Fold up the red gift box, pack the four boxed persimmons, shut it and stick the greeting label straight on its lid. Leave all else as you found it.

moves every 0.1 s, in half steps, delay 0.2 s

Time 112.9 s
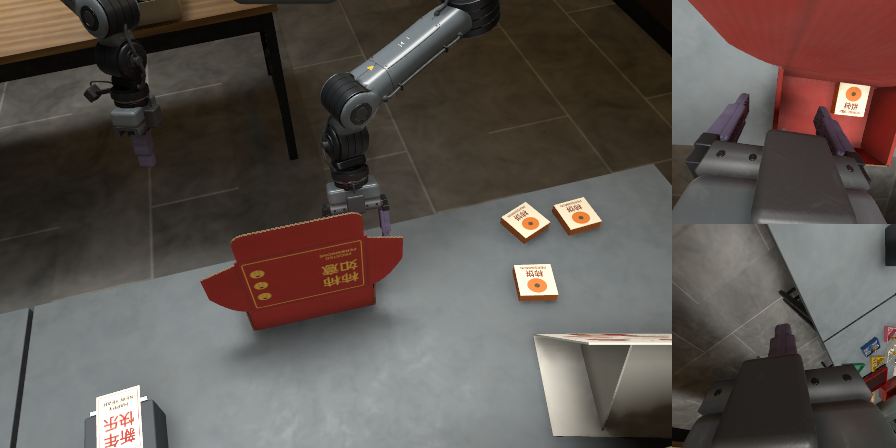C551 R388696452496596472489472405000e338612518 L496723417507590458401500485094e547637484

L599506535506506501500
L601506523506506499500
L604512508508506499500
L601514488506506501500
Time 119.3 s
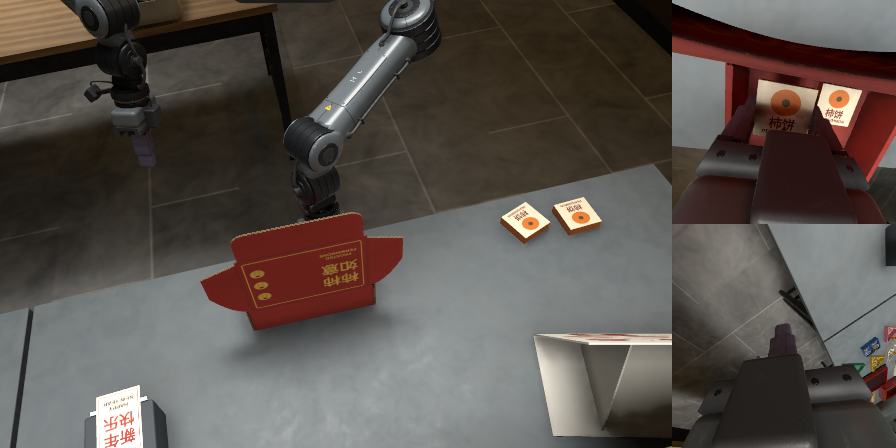C551 R388696452496596472489472405000e338612517 L479738408506596473402500478072e520645479

L501540490
L501524494
L500514498500500500513
L502508500
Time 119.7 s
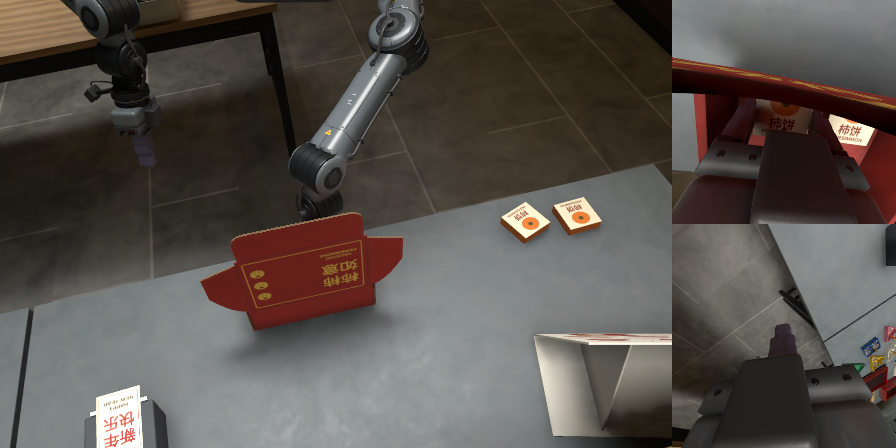C551 R388696452496596472489472405000e338611517 L479750407506596473402500478072e515653480

hold
hold
hold
hold
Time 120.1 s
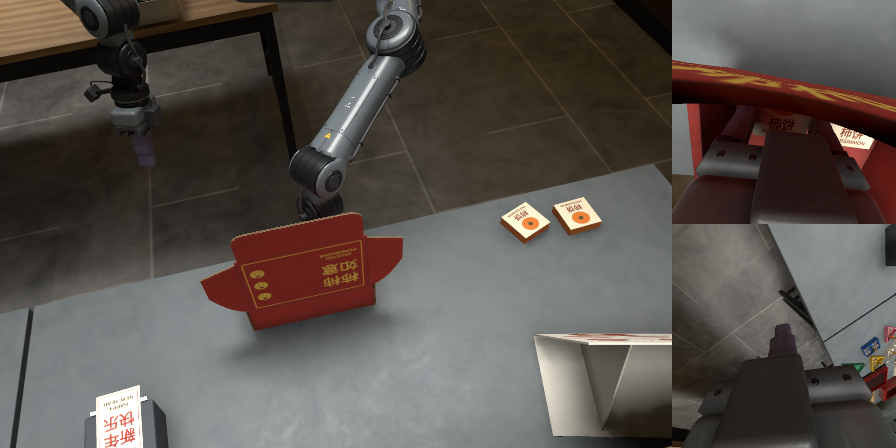C551 R388696452496596472489472405000e338611517 L479751407506596473402500479075e514654480

hold
hold
L500460500
L500420500
L502400498
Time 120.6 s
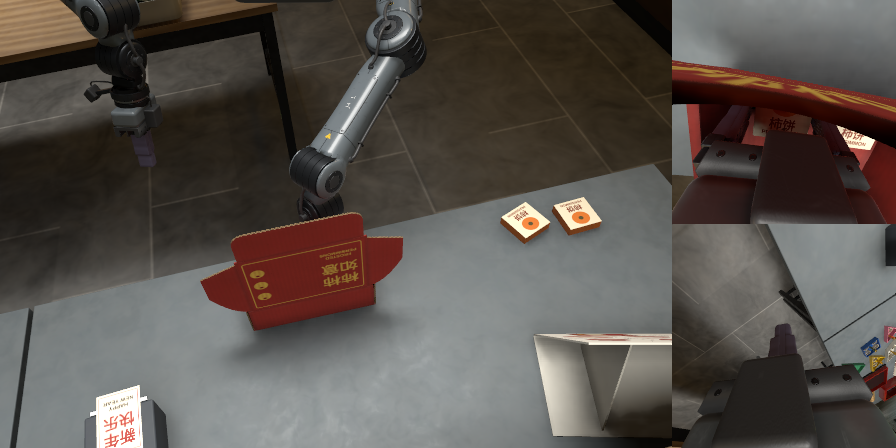C551 R388696452496596472489472405000e338611517 L479750407506596474402500478085e514654480

L506398501e530434495
L528412515e552440498
L556434528502500500509
L581466541502496500500
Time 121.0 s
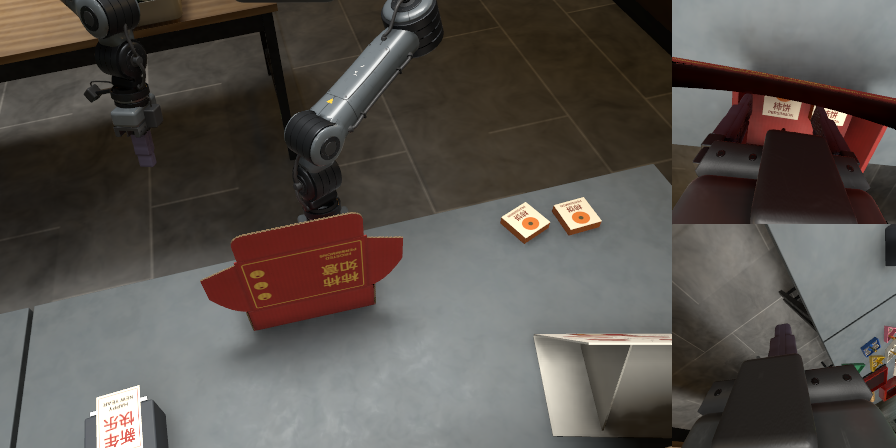C551 R388695452496596472489472405000e338611517 L480728407505596473402499479085e521642479

L594492544502492500500
L598510547502488500500
L598510549502488502500
L598508547504488502500e587496540
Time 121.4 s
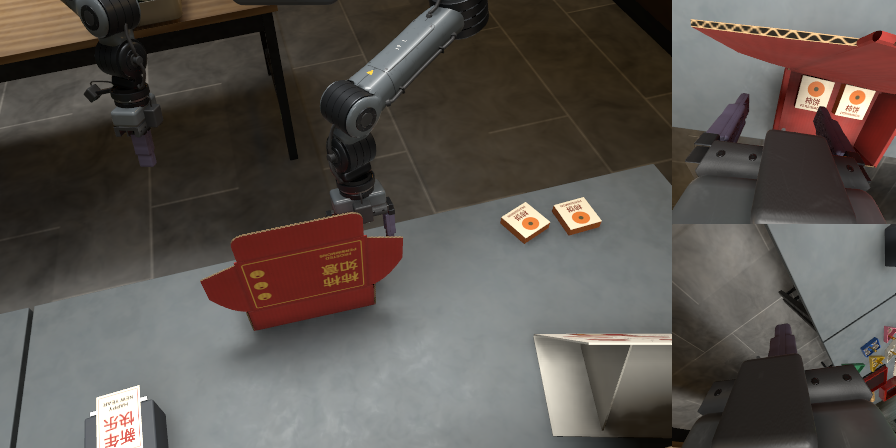C551 R388695452496596472489472405000e338612518 L498722416507596474403500474094e541637482

L598508545504488502500e579494543
L598510543502488500500e576500548
L602514543502488500500e572504552
L601514539502488502500
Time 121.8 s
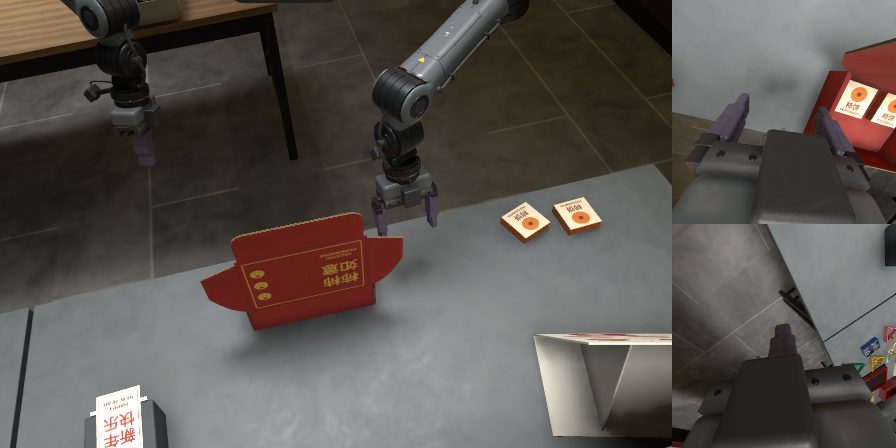C551 R388696451496596472489472405000e338611517 L520724426508597476406499465094e561636491

L601514535502488502500
L601516535502490500500
L601516537502490500500
L601516535502488502500
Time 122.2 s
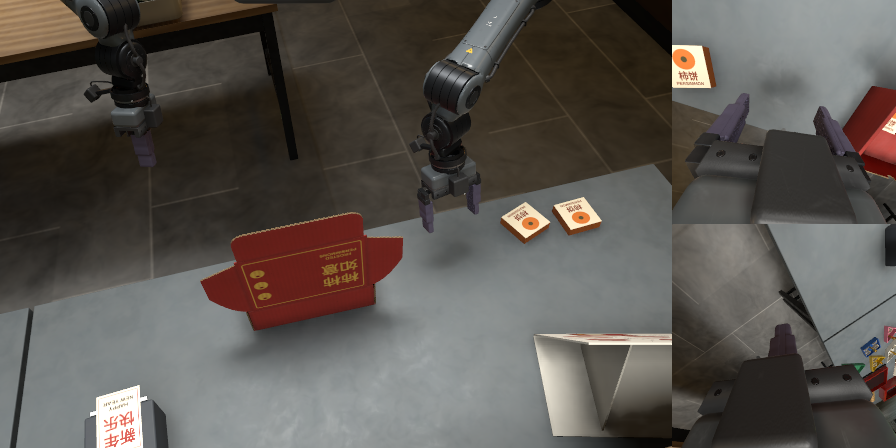C551 R388696452496596472489472405000e338612518 L542727435510597478410499457094e576638504

L603514534502488502500
L601514535502488500500e536496554
L596516533502488500500
L586514530502490500500
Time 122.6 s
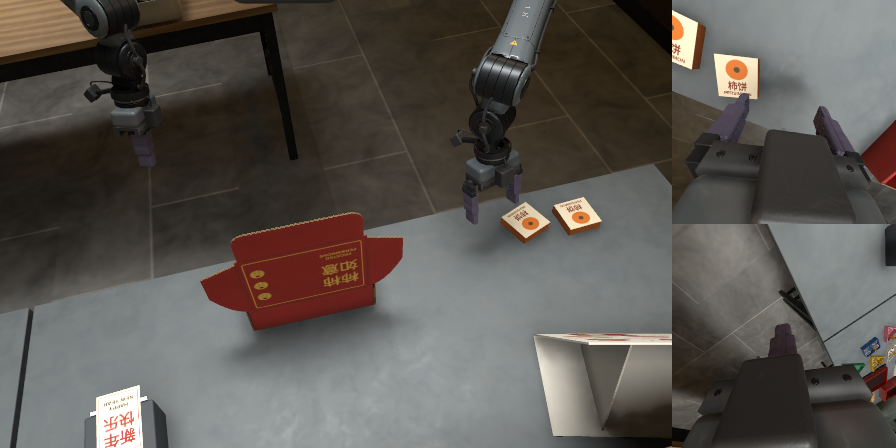C551 R388696452496596472489472405000e338612518 L565731443511598481414499449094e587639517

L569510526502492500500
L540506514
L512502503500498500500
hold
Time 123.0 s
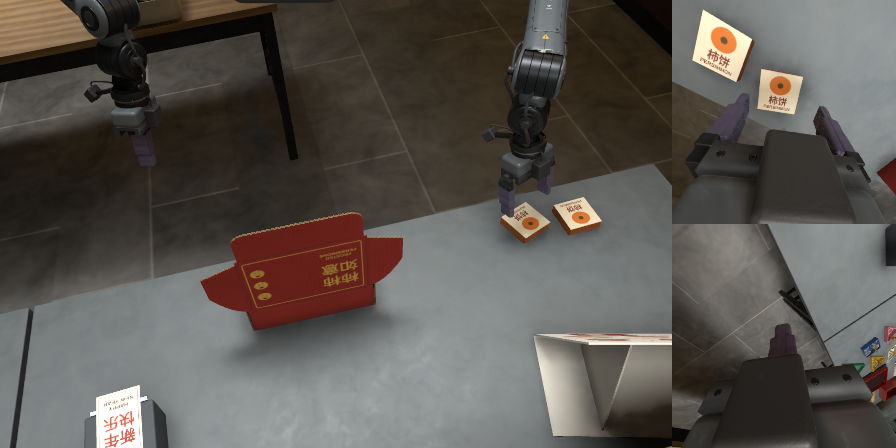C551 R388696452496596472489472405000e338612517 L582733449512598483417500444094e592639526

hold
L504536498
L507572493500502500500
L504576496
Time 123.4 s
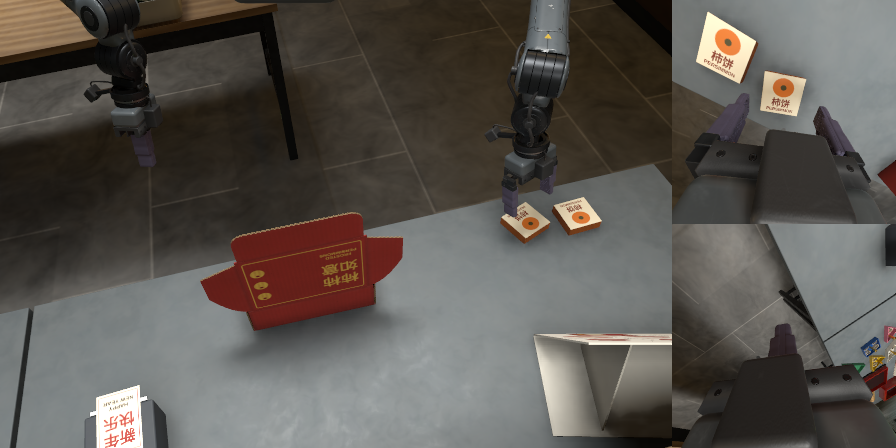C551 R388696452496596472489472405000e338612517 L583734449512598483418500443094e592639527

L502562498500500500470
L500540500
L500522500
hold
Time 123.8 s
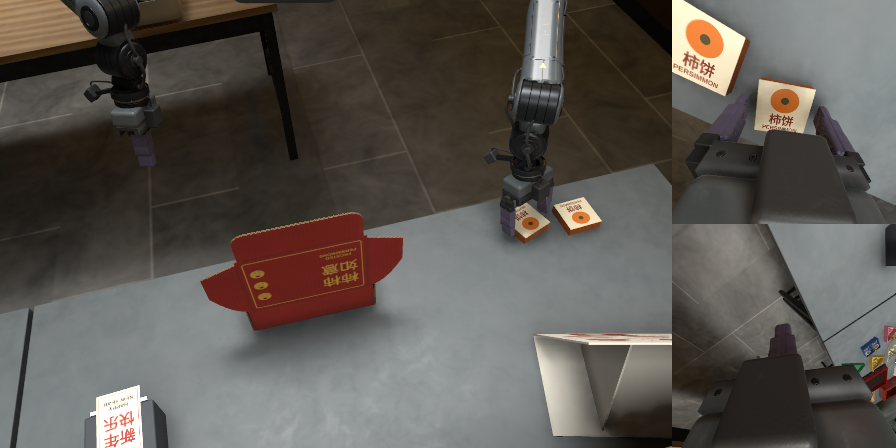C551 R388696452496596472489472405000e338612517 L584750448512598483417500444094e590644522

hold
hold
L500500500
hold
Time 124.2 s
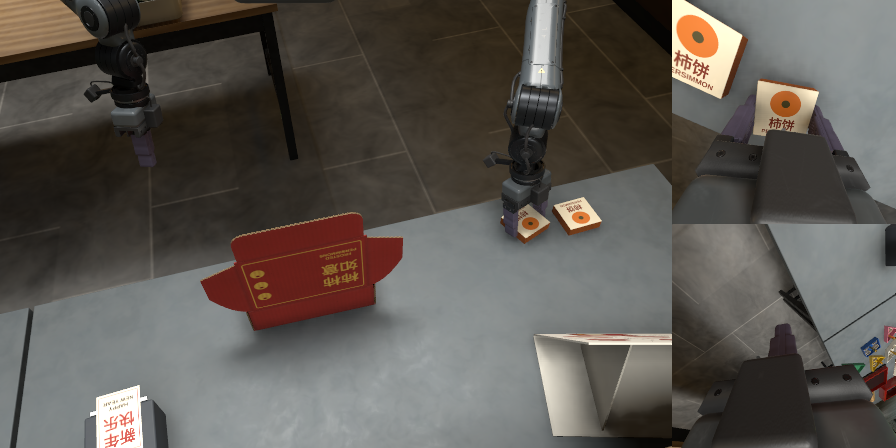C551 R388696452496596472489472405000e338612517 L584751448512598483417500444072e589645522

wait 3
L494454499e507478507
L481412494
L458410485500504500500
L433430478500506500500
L412454470500508500500
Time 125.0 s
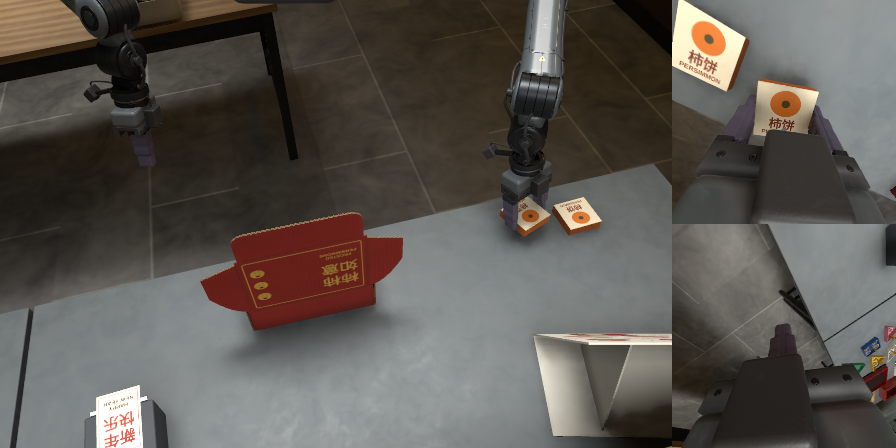C551 R388696452496596472489472405000e338612518 L582742448512598483417500444072e591641523

L403474465502510500500
L397482466502510500500
L397484466500510500500e457492443
L400484467500510500500e453486443
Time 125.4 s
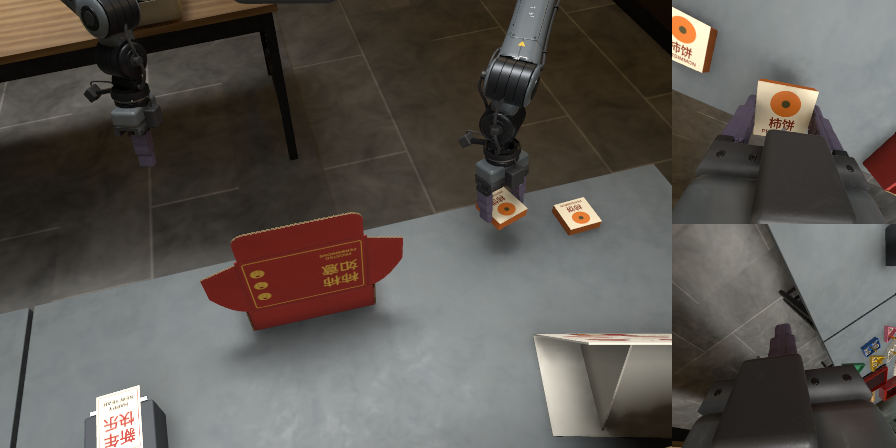C551 R388696452496596472489472405000e338612517 L564731441511598482414500449072e586639516

L400484467500510500500
L400484467500510500500
L398486470500510502500
L398490474500510500500
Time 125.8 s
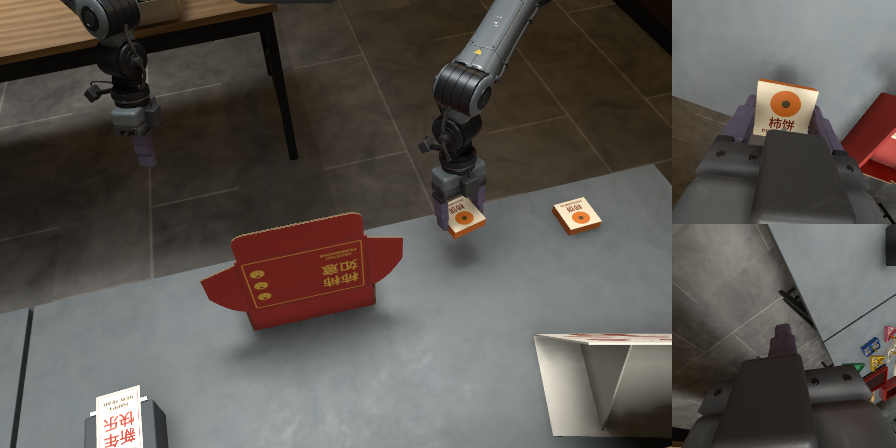C551 R388696452496596472489472405000e338612517 L542728434510598482410500456072e576637503

L397492478500510500500
L395496482500510500500e428496454
L394500486498508500500e427494458
L392502488498510500500
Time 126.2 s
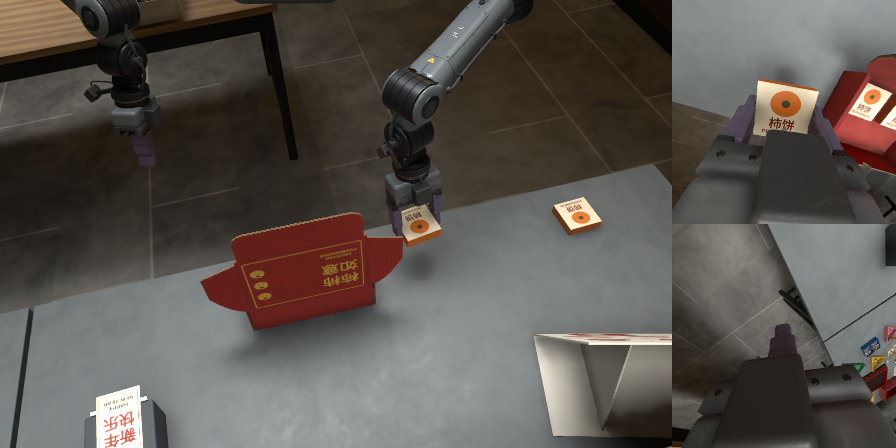C551 R388696452496596472489472405000e338612517 L519725428508598481407500463072e562638492

L394502490500510500500
L394502492500510500500
L394502492500510500500
L394502490500510502500
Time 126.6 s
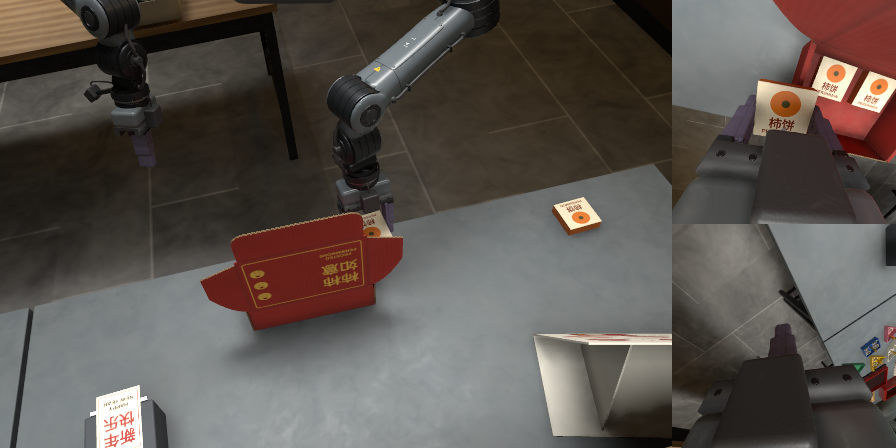C551 R388696452496596472489472405000e338612517 L495725425507598480405500469072e544638483

L392502490500510502500e406502485
L394502490e398496492
L396502492498504500500
L411502492
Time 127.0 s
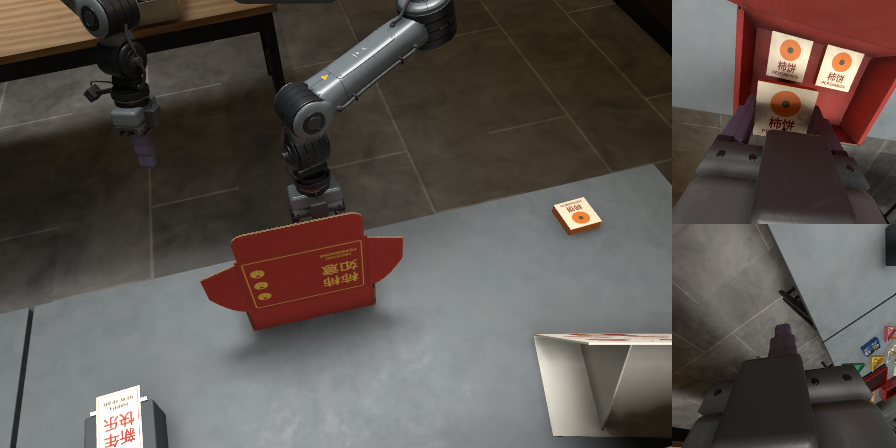C551 R388696452496596472489472405000e338612517 L472726423505598481403500477072e524639479

L431502494
L461500496
L488500499
hold
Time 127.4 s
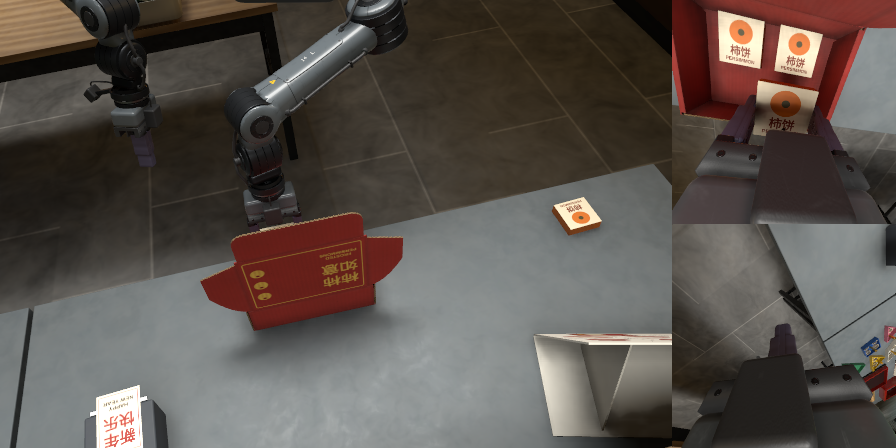C551 R388696452496596473489472405000e338611517 L452726421504598480402500478072e504640479

hold
L498540498
L498580496
L500590498
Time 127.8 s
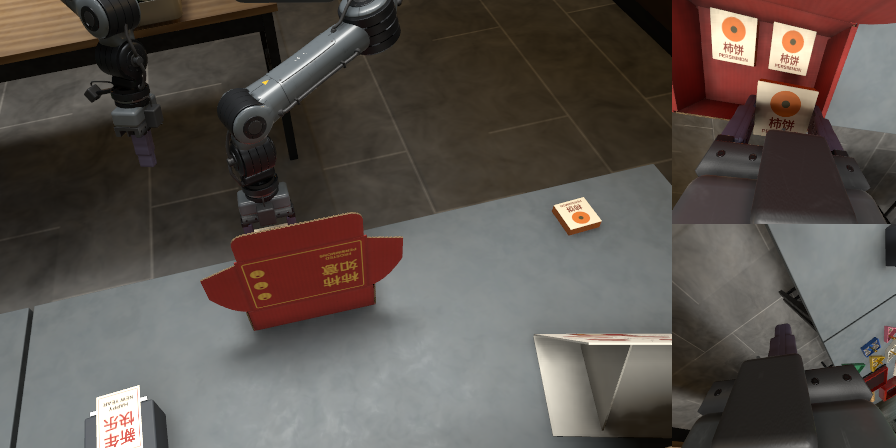C551 R389696452496596472489472405000e338611517 L450727421504598480402500478072e502640479

L502576496
L501558494
L501540492500500500500
L500524496
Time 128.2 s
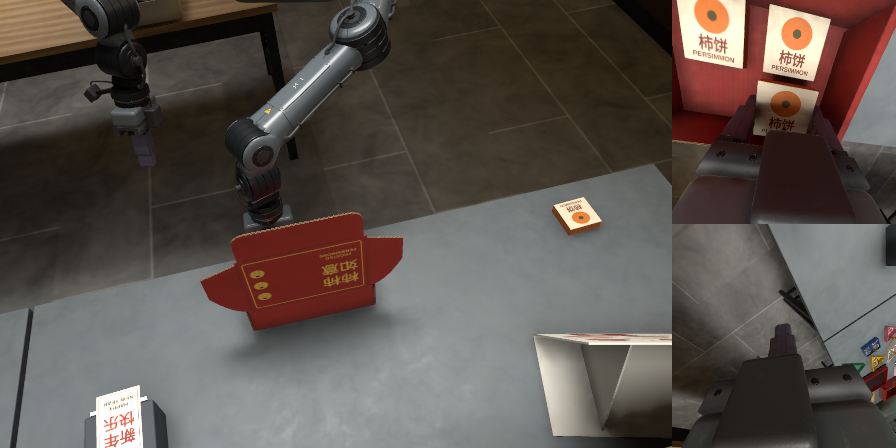C551 R388696452496596472489472405000e338611517 L450744421504598480402500478072e497651482

L500516498500500500513
hold
hold
hold
